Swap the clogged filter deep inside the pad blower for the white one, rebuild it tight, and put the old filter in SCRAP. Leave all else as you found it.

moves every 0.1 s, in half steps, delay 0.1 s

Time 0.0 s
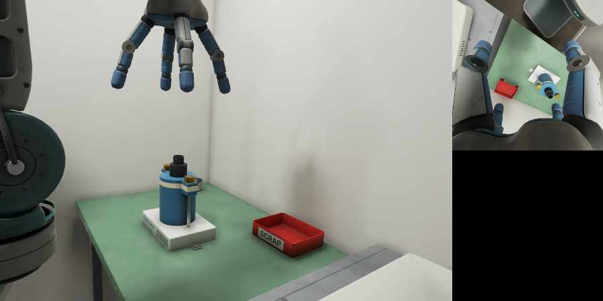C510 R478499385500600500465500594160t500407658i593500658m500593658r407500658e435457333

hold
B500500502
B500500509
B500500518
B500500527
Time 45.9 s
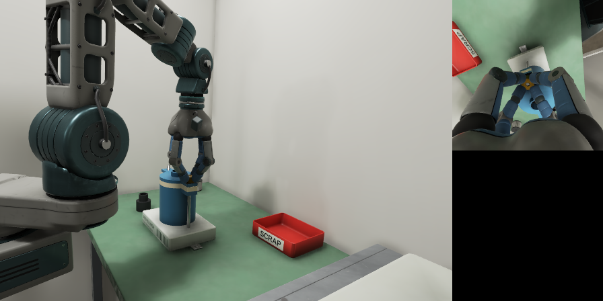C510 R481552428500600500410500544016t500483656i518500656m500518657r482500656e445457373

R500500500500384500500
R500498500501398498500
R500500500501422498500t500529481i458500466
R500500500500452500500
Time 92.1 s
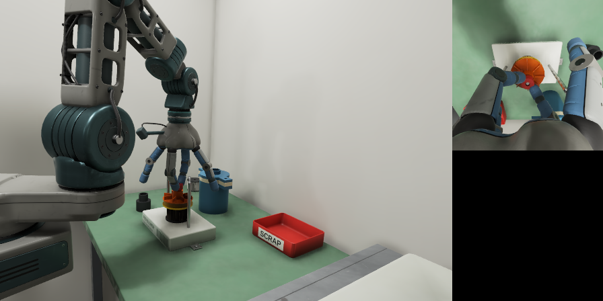C510 R472562441500600500512500599018t500481657i598500655m500518657r401500655e446457387

R500498500500436500500t500499500i503500499m500501500r497500498
R500498500500486500500t500497500m500503500
R500500500500536500500t500495500m500505500
R500500500500578500500t500492500i512500493m500508500r489500494
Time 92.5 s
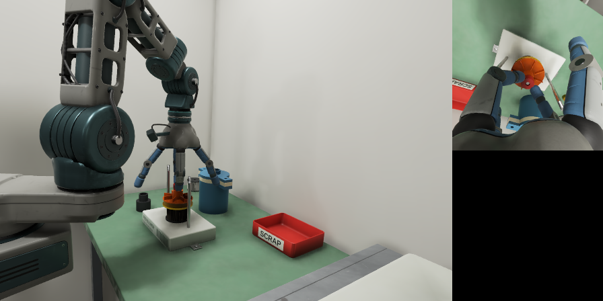C510 R472562442500600500482500598023t500479657i601500654m500521657r399500654e447457386

R500500500500604500500t500494500i516500490r483500490
R500500500500614500500i516500489m500504500r483500489e497500501
R498500499498616499500i513500490r487500490
R501500498500616500500i509500493r492500493
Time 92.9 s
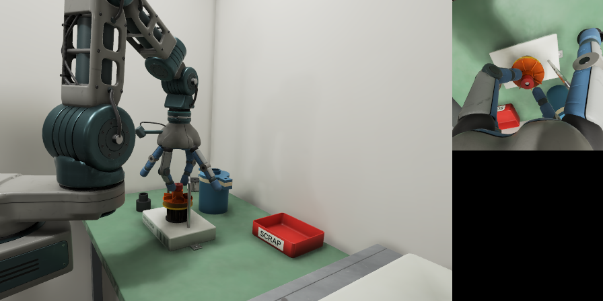C510 R472562442500600500553500585036t500472657i616500645m500528657r383500644e446457387

R500500500500616500500i506500495r495500495
R500500500500616500500r497500497
R500500500500616500500t500505500m500495500
R500500500500616500500t500502500m500499500
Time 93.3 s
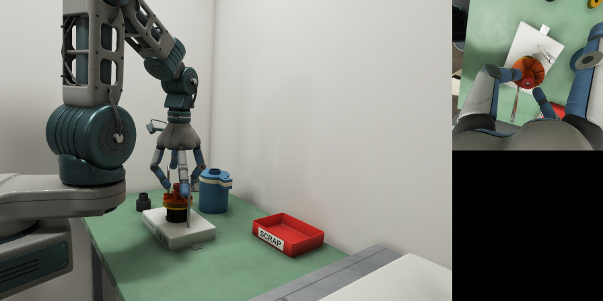C510 R472562441500600500599500516036t500472657i624500638m500527657r377500639e444457388

R500500500500612500500t500504499i499500501m500493498r502500502e494500504
R500500500500592500500t500504500i500500499m500496500r499500500
R500500500500564500500
R500500500500514500500t500503501i501500499m500498501
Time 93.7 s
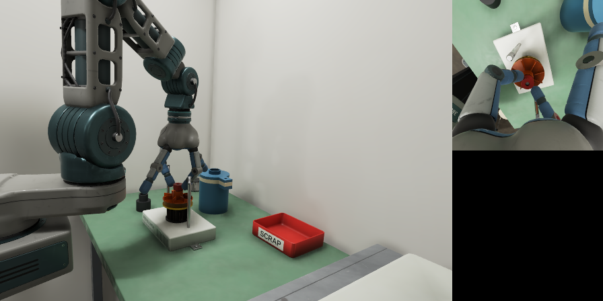C510 R472562441500600500584500446025t500478657i623500639m500522656r377500639e442457389

R500500500500464500500t500504501m500497501
R501498498500420500500t500504500m500496500
R500498500500396500500t500502499i499500501m500497499
R500500500500386500500t500507496i495500505m500490495r503500503
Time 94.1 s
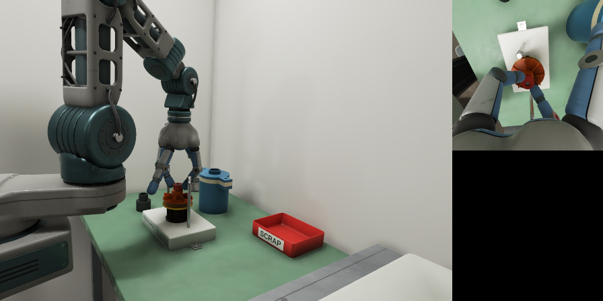C510 R472561441500600500597500476021t500480658i624500638m500520658r376500638e443457389

R500500500500384500500t500511494i493500506m500484491r507500506
R500500500500384500500t500511494i493500506m500483491r507500506
R500498500500384500500t500512494i493500505m500483491r507500506
R500498500500384500500i493500505r507500505
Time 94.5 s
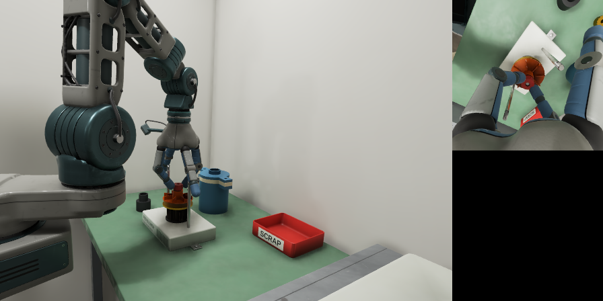C510 R472562441500600500583500556018t500481657i618500643m500519657r382500643e445457388

R500498500500384500500t500511495i493500505r507500505
R500498500500384500500i493500505r507500505
R500498500500388500500t500508496i495500503m500487494
R500498500500408500500t500503499i501500499m500496498r499500499
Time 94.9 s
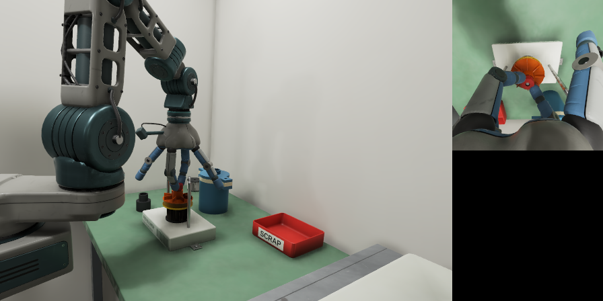C510 R472562441500600500512500599018t500482657i610500649m500519657r389500649e446457387

R500498500500436500500t500499500i504500497m500501500r496500497
R500498500500486500500t500497500i505500497m500503500
R500500500500536500500t500495500m500505500
R500500500500578500500t500492500i506500495m500508500r494500495
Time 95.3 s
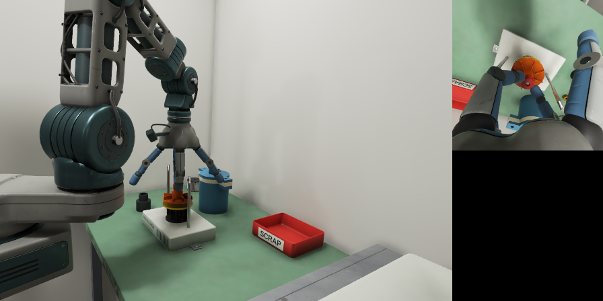C510 R472561441500600500478500598022t500480657i612500647m500521657r387500647e447457386

R500500500500604500500t500494500i508500494m500506500r492500494e501500503
R500500500500614500500i508500493r492500493
R501500498500616500500i506500495r494500495
R500500500500616500500i503500497
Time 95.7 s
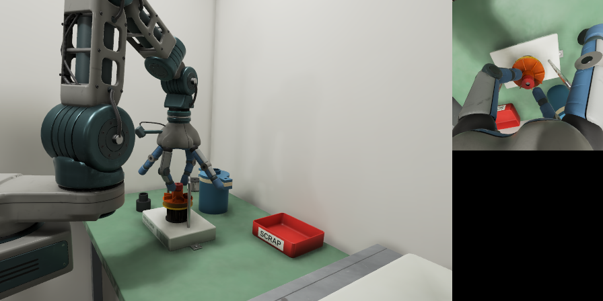C510 R473561441500600500553500585036t500472657i621500641m500528657r379500641e446457386

R500500500499616502500i502500498r498500498
R500500500500616500500
R500500500500616500500t500505500m500495500
R500500500500616500500t500502500m500499500
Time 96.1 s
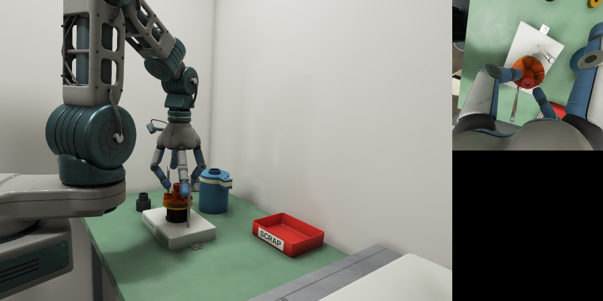C510 R473562441500600500597500526036t500472657i623500639m500528657r377500639e444457388

R500500500500612500500t500504498i498500502m500493497r501500501
R500500500500592500500t500504500i501500500m500496500r500500499
R499498502500562500500t500503501e496500498
R498500499500512500500r499500499
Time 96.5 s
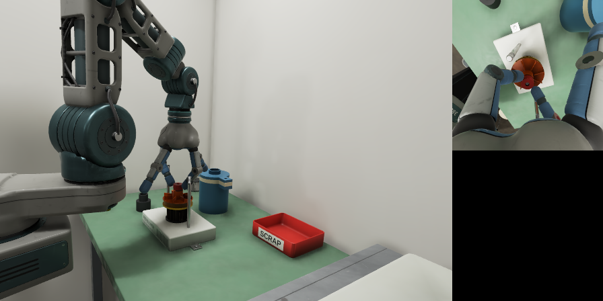C510 R472561442500600500584500445025t500478656i623500639m500522656r377500639e442457390

R501500498500464500500t500504501m500497501
R500500500500422500500t500505500m500496501
R500500500500396500500t500502500
R501500498500386500500t500504497i499500501m500493496r502500502
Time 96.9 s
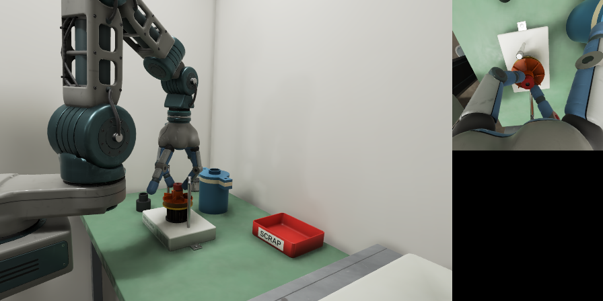C510 R472561442500600500594500466022t500480658i624500638m500521658r376500638e443457389

R501500498500384500500t500509495i496500504m500486492r507500506
R500500500500384500500t500512493i493500506m500482489
R499498502500384500500i493500506r507500506
R499498502500384500500t500511495i493500506m500483491r507500505
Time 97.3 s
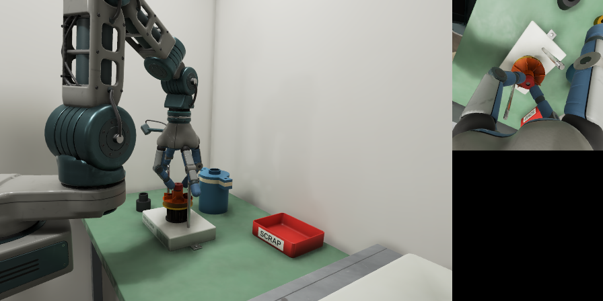C510 R472562441500600500583500556018t500482656i620500642m500519657r381500643e445457387

R499498502500384500500i493500505r507500505
R499498502500384500500i493500505r507500505
R500498500500388500500t500508497i496500503m500487494r504500503
R498498499500406500500t500503499i502500499m500496498r499500499
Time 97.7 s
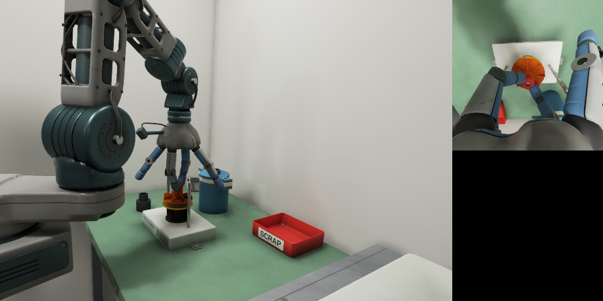C510 R473562441500600500512500599018t500482657i612500648m500519657r389500648e446457387

R498498499500432500500t500499500i504500497m500501500r496500497
R498498499500464500500t500497500i504500497m500503500
R500500500t500495500m500505500
Rt500492500i505500496m500507500r494500496
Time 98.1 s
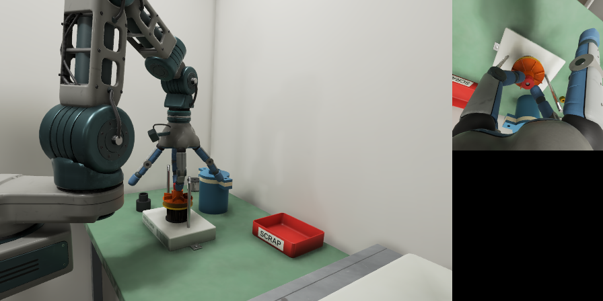C510 R472561441500600500471500596022t500480657i614500646m500521657r387500647e447458386

Ri506500495r492500494
Ri506500495r492500494
R500500500500504500500i506500495r495500495
R500500500500524500500
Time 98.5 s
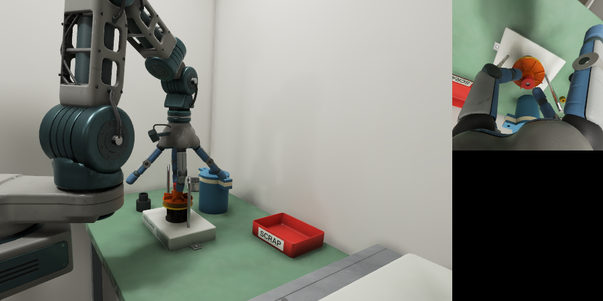C510 R472561441500600500471500596036t500472657i620500642m500527657r379500641e447458386

R500500500500548500500r498500498
R500500500500578500500
R500500500500602500500i501500499e501500503
R500500500500614500500
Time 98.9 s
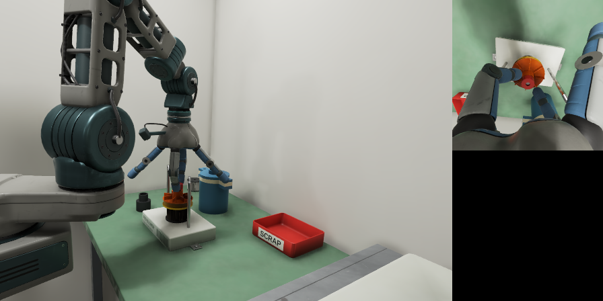C510 R472561441500600500514500599037t500472657i623500639m500528657r376500639e446457386

R501500498500616500500
R499500502500616500500
R499500502500616500500
R500498500502616501500
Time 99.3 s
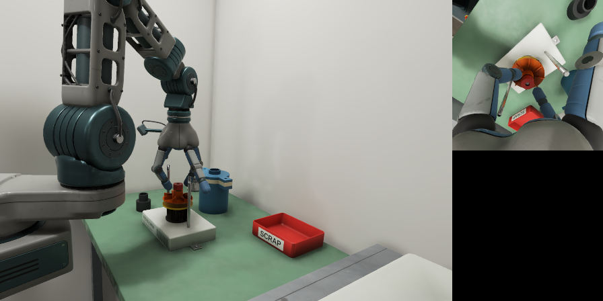C510 R472561442501600500584500555037t500472657i624500638m500528657r376500639e445457387

R501500498502616501500t500505500m500495500
R500500500500616500500t500502500m500499500
R500500500500612500500t500504498i499500501m500493497r501500501
R498500499500592500500t500504500i500500499m500495500r500500499e495500502
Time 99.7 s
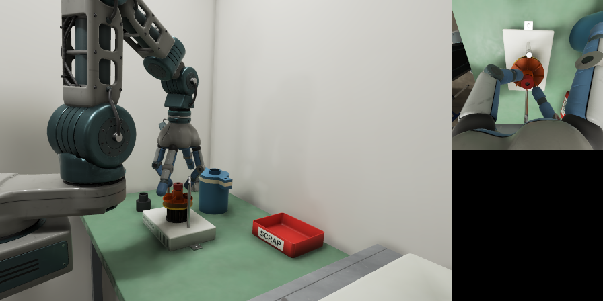C510 R472561442500600500596500474031t500475657i624500638m500525657r376500639e443457389

R500500500500562500500m500497501
R500500500500512500500i501500499m500498501r499500499
R499500502500464500500t500504501m500497501
R500498500500422500500t500504500m500495500
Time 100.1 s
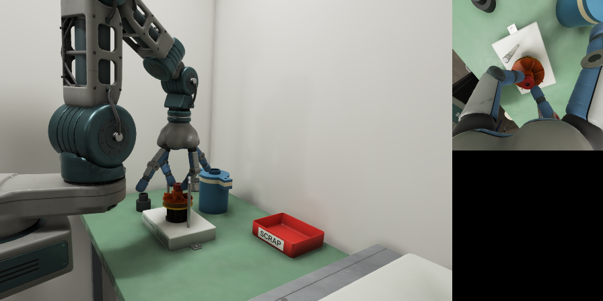C510 R472561442500600500584500446023t500479657i624500638m500521657r376500638e442457389

R501498498500396500500t500503498i499500501m500494497r501500501
R500500500500386500500t500506496i493500506m500488494r507500506
R500500500500384500500t500511494m500483490
R500498500500384500500t500510495i493500506r507500506
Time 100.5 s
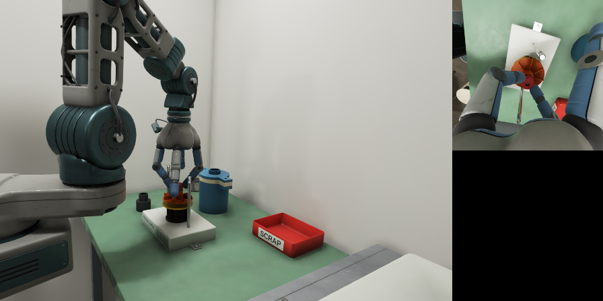C510 R472562441500600500598500517019t500481657i621500640m500519657r379500640e444457388

R500498500500384500500t500511495i493500505r507500505
R500498500500384500500i493500505m500484492r507500505
R500498500500384500500i493500505r507500505
R500498500500384500500t500510495i493500505r507500505
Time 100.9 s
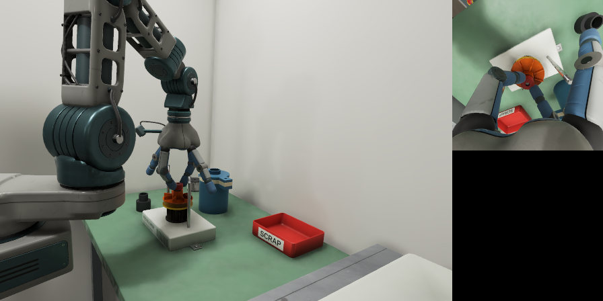C510 R472561441500600500552500586018t500481656i613500647m500518657r387500647e446457387

R500498500500388500500t500508497i495500503m500488494r505500503
R500498500500408500500t500503499i501500499m500496498r499500499
R500498500500436500500t500499500i504500497m500501500r496500497
R500498500500486500500t500497500i505500497m500503500r495500497
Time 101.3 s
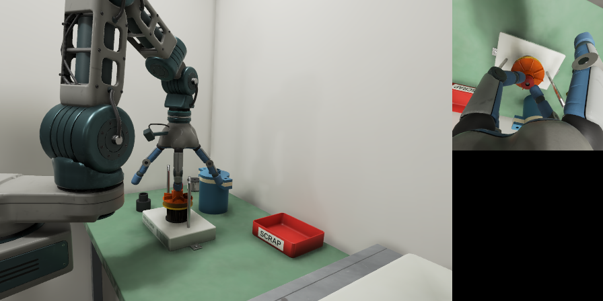C510 R472561441500600500481500598019t500481657i609500649m500519657r391500649e447457386

R500498500500536500500t500495500m500505500
R500500500498578499500t500492500i507500495m500507500r493500495
R500500500498604499500t500494500i508500494r492500494e499500502
R500500500500614500500i509500493r491500493
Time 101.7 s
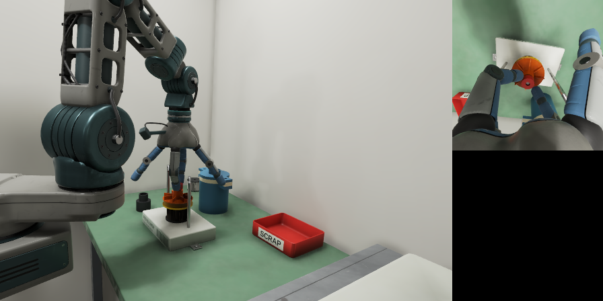C510 R472561441500600500514500599032t500474657i615500645m500525657r385500645e446457386

R501500498502616501500
R500500500500616500500i504500497r496500496
R499500502500616500500
R500500500500616500500
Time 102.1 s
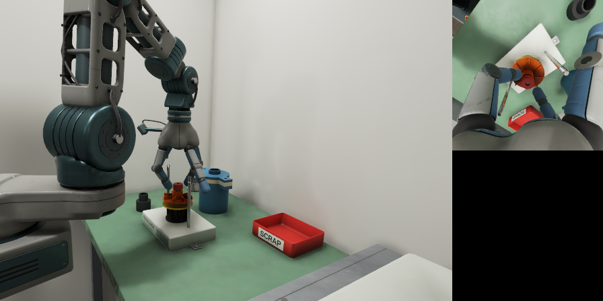C510 R472561441500600500577500564036t500472657i622500640m500528657r378500640e446457387

R500500500500616500500t500504500i501500499m500495500
R500500500500616500500t500510500m500489500
R500500500500612500500t500506501m500495500
R498500499500592500500t500503499i499500500m500494498r501500500e495500502
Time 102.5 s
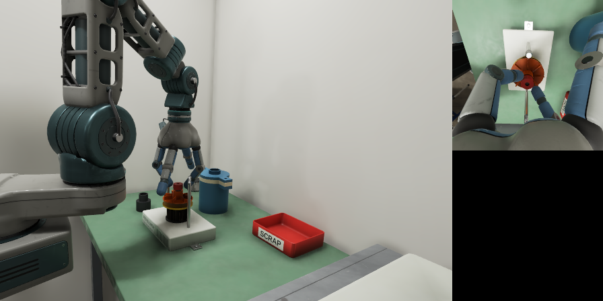C510 R473561442500600500599500484029t500476657i623500639m500524657r376500639e443457388

R500500500500564500500t500506496i497500503m500489494r503500503
R501500498500512500500t500510494i493500506m500482491r507500506
R500500500500464500500m500484492
R500498500500422500500i493500505m500486493r507500505
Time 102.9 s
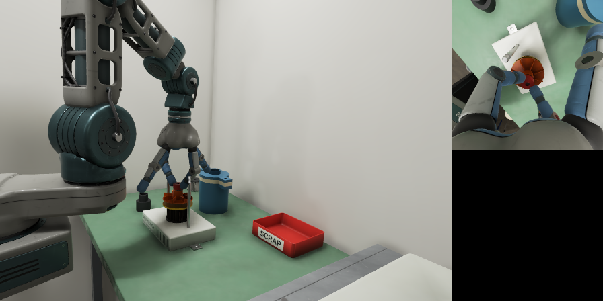C510 R472561441500600500584500446018t500481655i620500642m500518656r380500642e442457389

R500498500500396500500i493500505r507500505
R500498500500384500500i493500505r507500505
R500498500500384500500i493500505r507500505
R498498499500384500500i493500505r507500505
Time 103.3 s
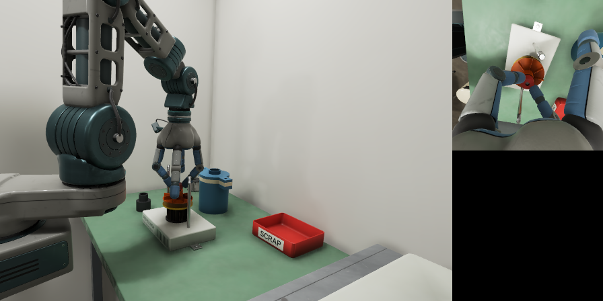C510 R473561441500600500598500518018t500481655i612500648m500518656r388500648e444457388

R498498499500384500500i493500504r507500504
R500500500500384500500i494500504r507500504
R500502500499384502500
R500500500500384500500t500508497i496500502r505500503
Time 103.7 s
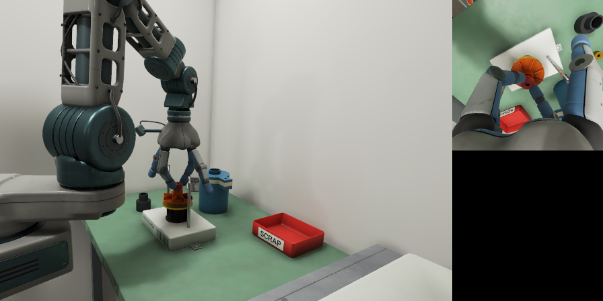C510 R472561441500600500552500586018t500481655i604500653m500518656r396500653e446457387

R500498500500388500500i499500500r504500502
R500496500500408500500
R500494500500432500500i498500501
R500496500500464500500
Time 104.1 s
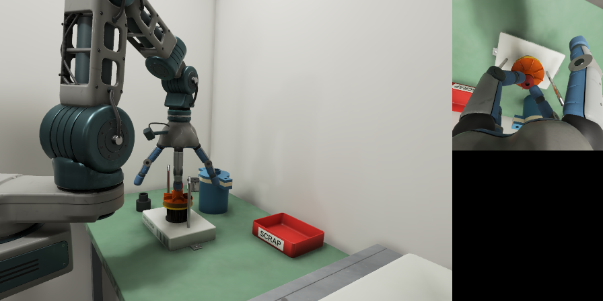C510 R472561441500600500481500598018t500481656i602500654m500518656r401500655e447457386

Ri496500502m500486493r502500501
R500500500
R500500500500500500500
hold
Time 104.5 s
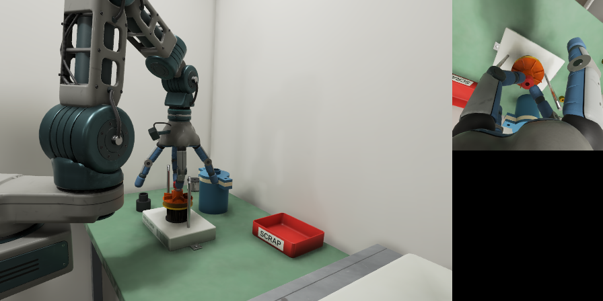C510 R472560441500600500471500596018t500481656i598500656m500518656r402500656e447457386

hold
R500488500
R501474503
R507458518500502500500
R514454539500504500500
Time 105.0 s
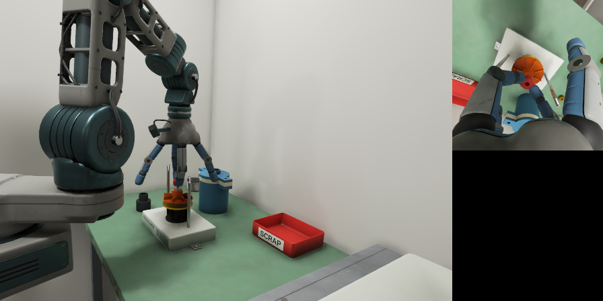C510 R472558442500600500471500596018t500481656i598500656m500518656r403500656e446457384

R525460567500506500500
R534474589498508499500
R538488603498508499500
R539500606500508500500
